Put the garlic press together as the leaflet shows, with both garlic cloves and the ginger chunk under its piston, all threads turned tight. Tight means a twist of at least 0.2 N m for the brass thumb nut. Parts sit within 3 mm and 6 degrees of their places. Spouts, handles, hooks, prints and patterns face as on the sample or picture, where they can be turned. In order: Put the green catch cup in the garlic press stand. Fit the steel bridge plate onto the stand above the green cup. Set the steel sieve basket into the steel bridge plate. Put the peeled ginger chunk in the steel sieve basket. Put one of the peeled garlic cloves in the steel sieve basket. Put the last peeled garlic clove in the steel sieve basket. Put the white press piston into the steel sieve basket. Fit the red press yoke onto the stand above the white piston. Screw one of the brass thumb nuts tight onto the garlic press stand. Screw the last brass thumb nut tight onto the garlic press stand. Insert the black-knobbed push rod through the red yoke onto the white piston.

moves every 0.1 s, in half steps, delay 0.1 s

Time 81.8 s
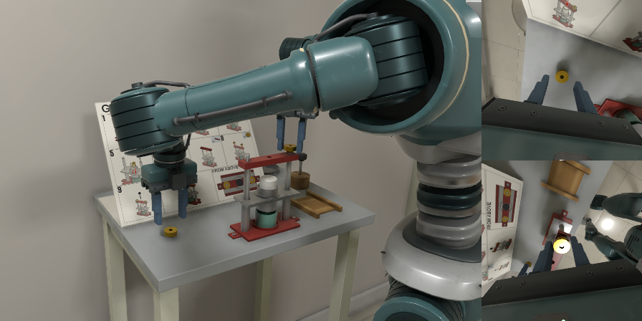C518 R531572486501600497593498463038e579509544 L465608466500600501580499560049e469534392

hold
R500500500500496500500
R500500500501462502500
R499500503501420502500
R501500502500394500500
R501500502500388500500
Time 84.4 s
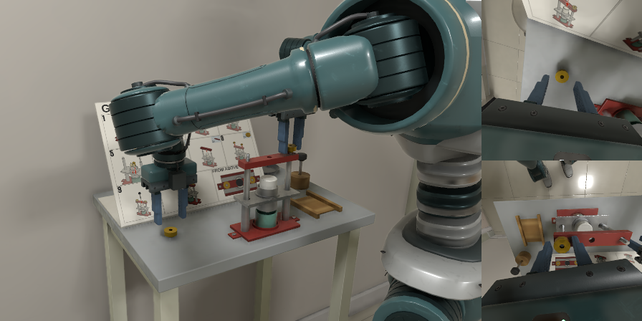C518 R531572486501600498427499431039e579509544 L465608466500600501580499560049e469534392

R500500500500386500500
R500500500500386500500
R500500500500386500500e500494500
R500500500500390500500
R500500500500424500500
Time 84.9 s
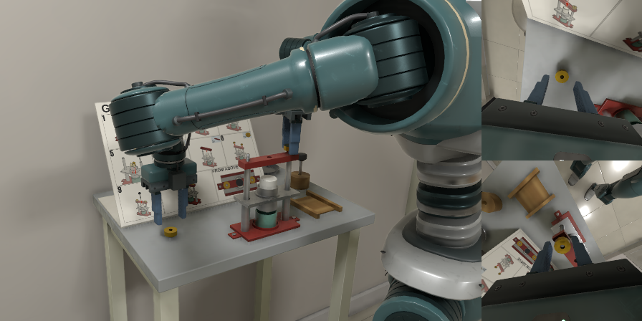C518 R532572486501600498531497405039e579509544 L465608466500600501580499560049e469534392

R500500500500466500500
R500500500
hold
R498500501501500502461
hold
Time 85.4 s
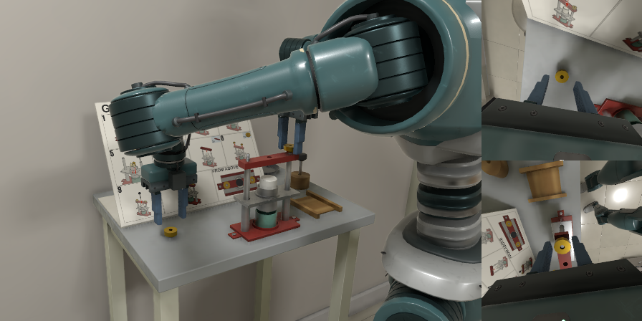C518 R532572486501600498562497421039e579508544 L465608466500600501580499560049e469534392

R500500500
R499500503500502500500
R499500503500504500500
R499500503500538500500
R499500503500580500500
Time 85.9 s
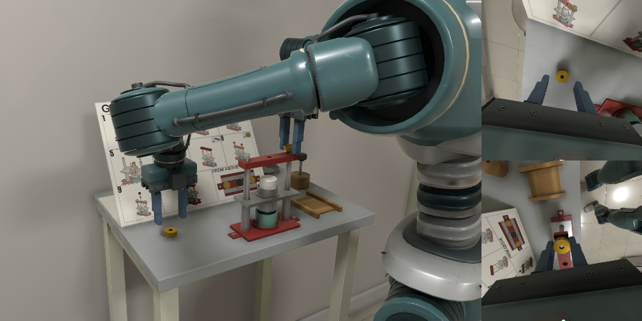C518 R532572486500600498561498421029e579508544 L465608465500600501580499560049e469534392

R499500503500608500500
R499500503500616500500e500496500
R499500503500616500500
R499500503497616499500
R499500503498616501500
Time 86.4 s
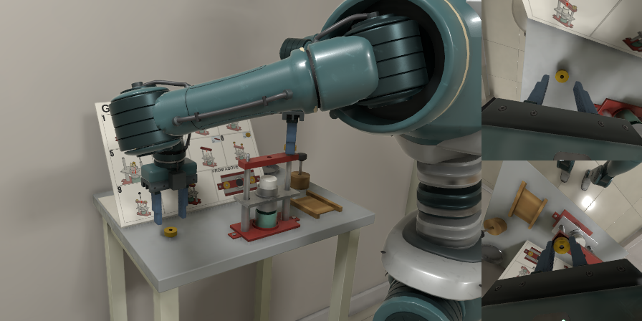C518 R532572486500600498479498402029e579508544 L465607466500600501580499560049e469534392

R499500503498616501500e505496502
R499500503498616501500
R499500503498616501500
R499500503498616501500
R499500503498616501500
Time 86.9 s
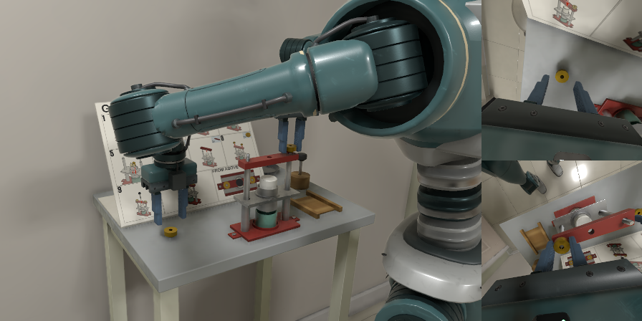C518 R532572486501600498409500458029e579509544 L465608465500600501580499560049e469535392

R499500503498616501500e503498501
R499500503498616501500
R499500503498616501500
R499500503498616501500
R499500503500616500500e503498501
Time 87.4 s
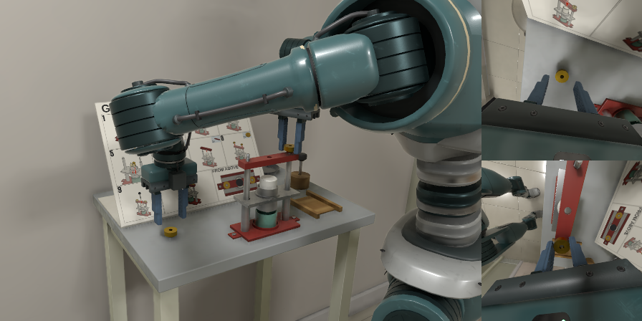C518 R532572486501600498424502565029e579509544 L465608465500600501580499560049e469534392

R499500503500616500500
R499500503498616501500
R499500503498616501500
R499500503498616501500e503498501
R499500503498616501500
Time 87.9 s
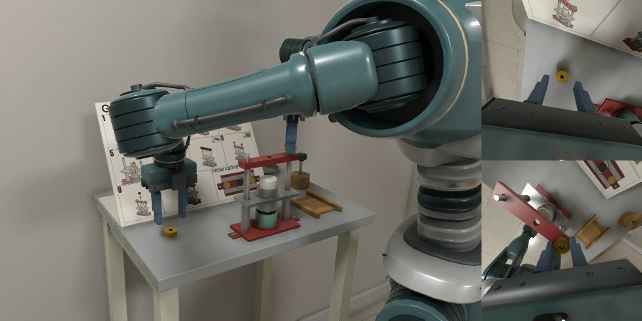C518 R531573486501600498516502599029e579509544 L465607466500600501580499560049e469535392

R499500503498614501500
R499500503498616501500
R499500503500616500500e500498500
R499500503500616500500
R499500503500616500500
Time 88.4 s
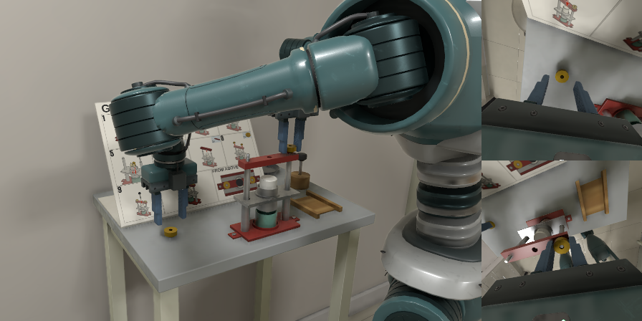C518 R532573486501600498593500537029e579510544 L465607466500600501580499560049e469534392

R499500503500612500500e503500501
R499500503498578501500
R499500503500536500500
hold
hold
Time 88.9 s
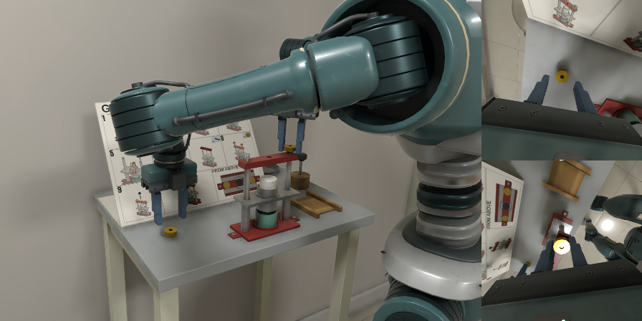C518 R532573486501600498593498464029e579510544 L465608465500600501580499560049e469534392

R499500503500500500510
hold
hold
hold
R502500499500498500500
R502500499500464500500
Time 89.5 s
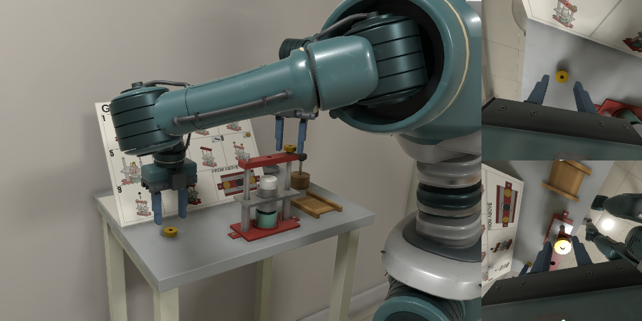C518 R531573486501600498593498463039e579510544 L465608466500600501580499560049e469534392

R500500500500420500500
R500500500500392500500
R500500500500386500500
R500500500501386502500
R500500500501386502500e503494501
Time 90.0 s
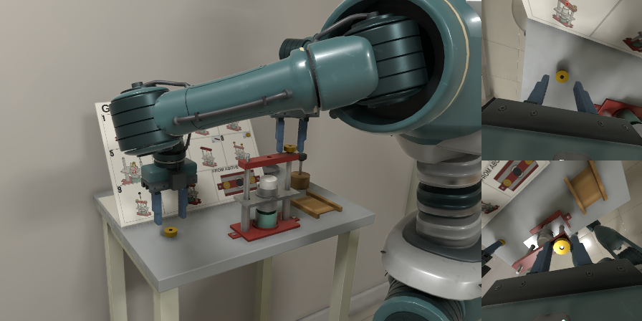C518 R532573486501600498596500530039e579510544 L465608466500600501580499560049e469534392

R500500500500386500500
R500498500500386500500
R498498501500386500500
R500500500500386500500
R500500500500386500500e497494499
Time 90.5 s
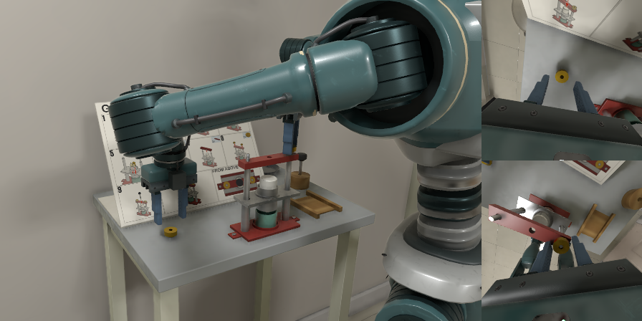C518 R532572486501600498524502597039e579509544 L465607466500600501580499560049e469535392

R500500500501386502500
R500502500501386502500
R502504499500386500500
R500500500500386500500
R500498500500386500500
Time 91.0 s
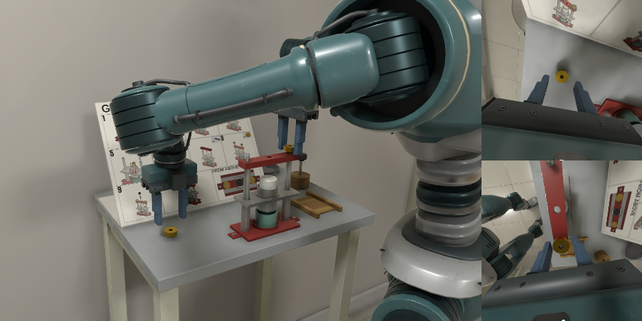C518 R532573486500600498437502577039e579509544 L465608466500600501580499560049e470534392

R500500500500386500500
R498500501500386500500
R498500501500386500500
R500500500500386500500
R502500499500386500500
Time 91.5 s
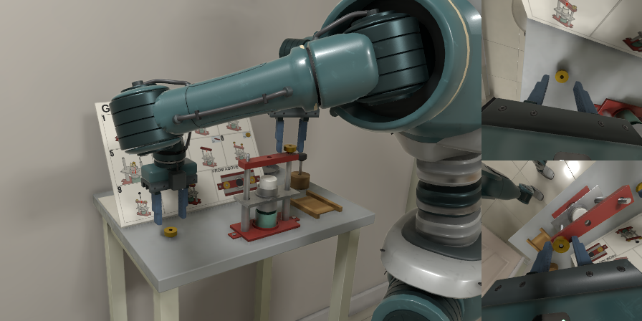C518 R531573486501600498401500486039e579509544 L465608466500600501580499560049e469534392

R500500500501386502500e503492501
R500500500501386502500
R500500500500386500500
R500498500500386500500
R500500500500386500500
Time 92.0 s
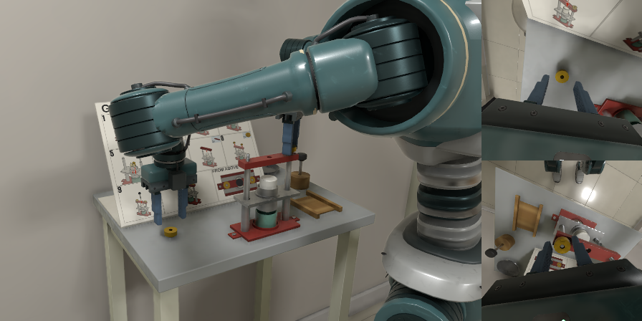C518 R532573486500600497461498408039e579509544 L465608466500600501580499560049e469534392

R500500500500386500500
R500500500500390500500
R500500500501424502500e497494497
R500500500501466502500
hold
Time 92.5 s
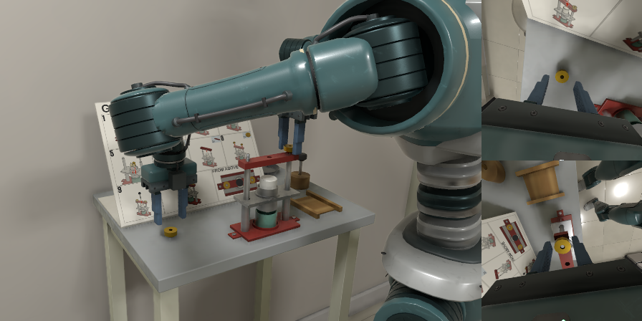C518 R531573486501600497559497419039e579509544 L465608466500600501580499560049e469534392

hold
R500500500500502500461
hold
hold
hold
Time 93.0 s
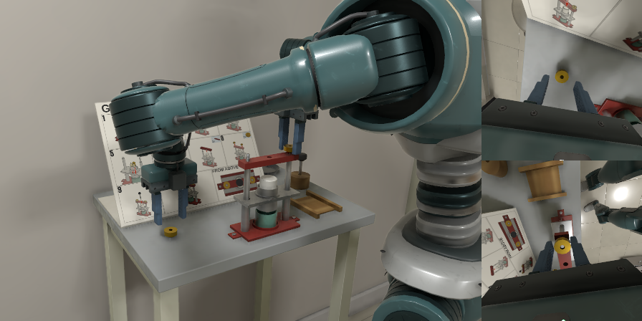C518 R532573486500600497562498421029e579508544 L465608466500600501580499560049e469534392

R499500503500502500500
R499500503500536500500
R499500503500582500500
R499500503499608498500
R499500503499614498500e500496500
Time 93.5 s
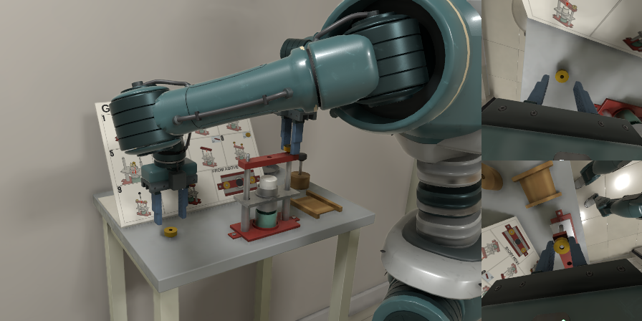C518 R532573486500600497547497412028e579509544 L465608465500600501580499560049e469534392

R499500503499616498500
R499500503499616498500
R499500503499616498500
R499500503500616500500
R499500503500616500500e500498500
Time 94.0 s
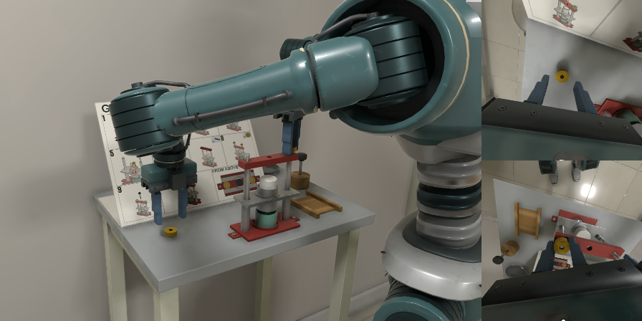C518 R532573486500600497441498419028e579509544 L465607465500600501580499560049e469534392

R499500503499616498500
R499500504499616498500
R499500504499616498500e503498501
R499500504499616498500
R499500504499616498500
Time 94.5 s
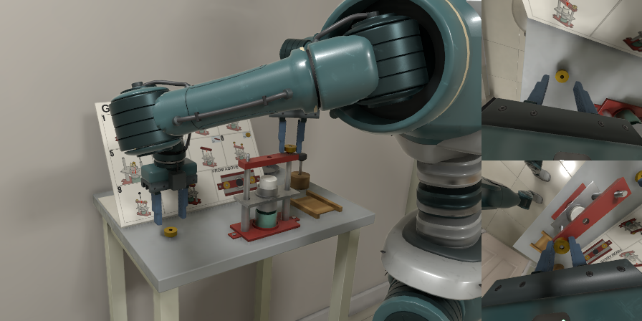C518 R532573486500600498400500508028e579509544 L465608465500600501580499560049e469534392

R499500504499616498500
R499500504497616499500
R501500504497616499500e505496502
R501500504497616499500
R501500504497616499500
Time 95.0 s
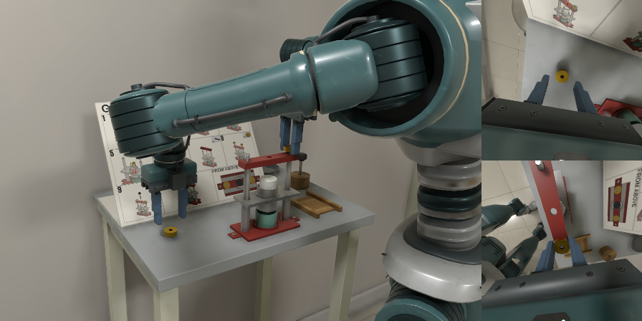C518 R531573486500600498447502585028e579509544 L465607465500600501580499560049e469535392

R501500502497616499500
R501500502497616499500
R501500502498616501500
R501500502498616501500e503498501
R501500502498616501500
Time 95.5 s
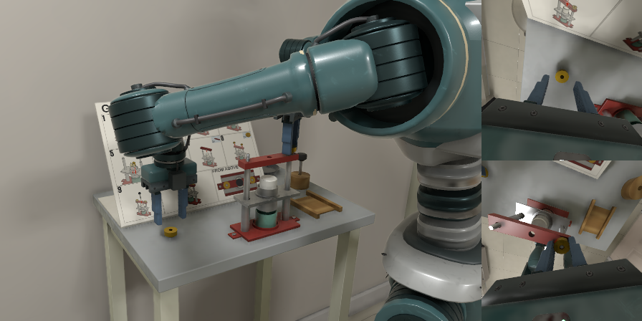C518 R531573486501600498554501584028e579510544 L465608466500600501580499560049e469535392

R501500502498616501500
R501500502498614501500e504502501
R501500502498614501500
R500500500498612501500
R498500501500578500500
